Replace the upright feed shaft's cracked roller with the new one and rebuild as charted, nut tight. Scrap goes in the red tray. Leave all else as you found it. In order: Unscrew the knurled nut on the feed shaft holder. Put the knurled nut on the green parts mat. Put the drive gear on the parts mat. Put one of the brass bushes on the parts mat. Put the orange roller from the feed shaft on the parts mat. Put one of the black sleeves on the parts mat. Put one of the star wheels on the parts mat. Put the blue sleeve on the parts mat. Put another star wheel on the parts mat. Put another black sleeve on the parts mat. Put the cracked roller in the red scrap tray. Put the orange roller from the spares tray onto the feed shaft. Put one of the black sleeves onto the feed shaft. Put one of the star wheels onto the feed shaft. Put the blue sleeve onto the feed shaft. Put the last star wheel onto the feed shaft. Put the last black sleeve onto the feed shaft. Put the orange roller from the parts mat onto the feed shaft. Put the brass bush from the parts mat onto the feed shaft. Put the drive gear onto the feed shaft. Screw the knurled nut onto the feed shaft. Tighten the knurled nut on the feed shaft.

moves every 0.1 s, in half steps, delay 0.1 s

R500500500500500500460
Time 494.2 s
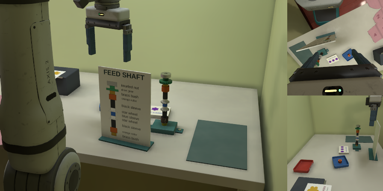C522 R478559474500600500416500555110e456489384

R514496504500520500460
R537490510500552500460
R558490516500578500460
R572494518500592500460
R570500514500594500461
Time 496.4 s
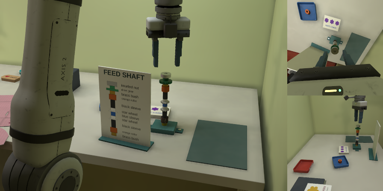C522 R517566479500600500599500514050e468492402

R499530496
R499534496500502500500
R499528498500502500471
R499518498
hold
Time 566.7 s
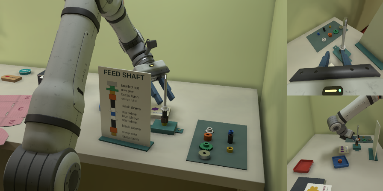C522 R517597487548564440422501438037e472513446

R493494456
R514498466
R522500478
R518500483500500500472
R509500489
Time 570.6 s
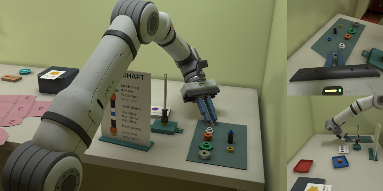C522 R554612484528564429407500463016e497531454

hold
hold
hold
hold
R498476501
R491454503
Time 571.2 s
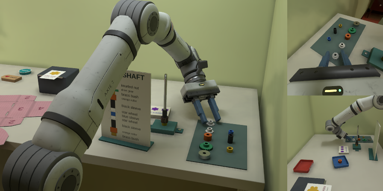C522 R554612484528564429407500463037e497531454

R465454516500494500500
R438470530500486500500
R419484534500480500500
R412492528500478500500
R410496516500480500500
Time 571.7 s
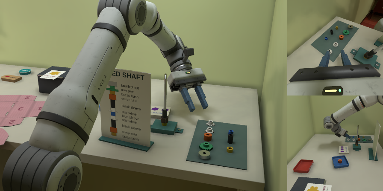C522 R542603489534564431411500455037e488525453

R408496504500480500500
R409496493500480500500
R413496481500480500500
R439498464501484502500
R471498451501488502500
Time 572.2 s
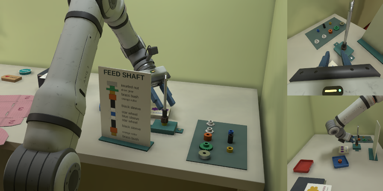C522 R518602489548564440421501438037e472515448

R501498453
R516500465
R521500476
R515500482500500500472
R509498490
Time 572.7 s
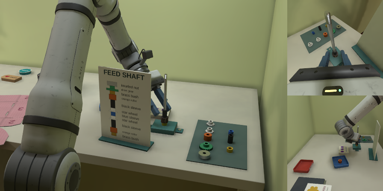C522 R517602479550564442425500434037e470508441

hold
R502500499
hold
hold
hold
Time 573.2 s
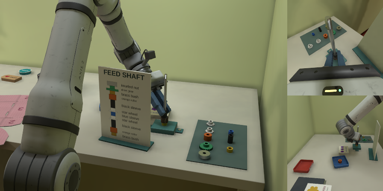C522 R518602477551564443425500434013e471508440

hold
R500476500
R500450500
R499428498
R499414498
R500406500
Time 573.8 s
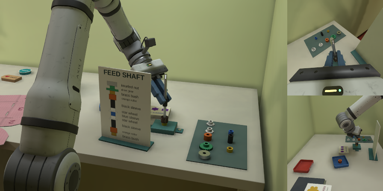C522 R518591477550565443425500434013e470505435

R500406500
R500406500
R504412501
R530454500500504500500
R558502501500510500500
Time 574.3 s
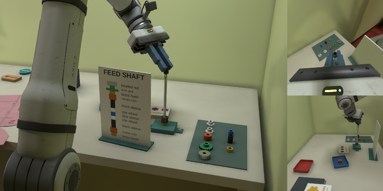C522 R519566478550565443425501434013e467499426

R573540503497514499500
R575556504497514499500
R577564503500512500500
R579566503502512499500
R577564501502512499500
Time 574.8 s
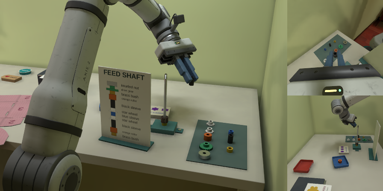C522 R539579478542564436417500444013e478506435

R577564503500512500500
R577564503500512500500
R575564504500512500500
R571562503501510497500
R566562503501510497500
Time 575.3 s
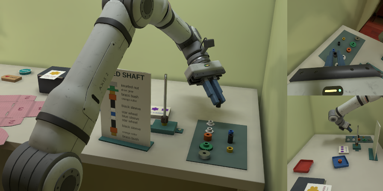C522 R559596479534564432411500455013e494520445

R549556500500508500500
R528552501
R511544501
R504536501
R502522499
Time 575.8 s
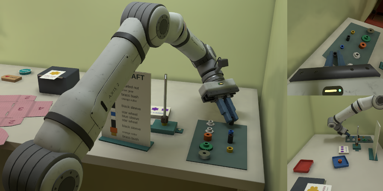C522 R569610480532564430409500459013e503532451

hold
hold
R500502500500502500523
hold
hold
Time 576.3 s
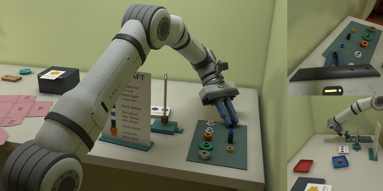C522 R569612480531564430409500459020e504534452

hold
hold
hold
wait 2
R498474501
R491452503500498500500
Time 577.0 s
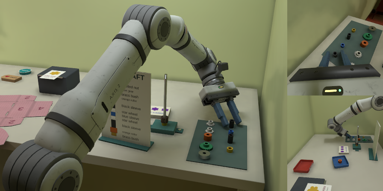C522 R569612480531564430409500459036e504534452

R462456517502494499500
R430476530500490500500
R411490537500486500500
R407500532500486500500
R405504524500486500500
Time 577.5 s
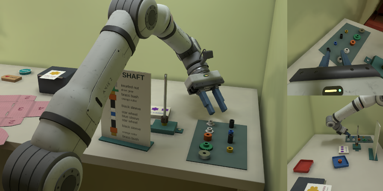C522 R556604485536564433412500453036e494526451

R403506518500486500500
R400504511500486500500
R400504505501486502500
R401504496501488502500
R407504487500488500500
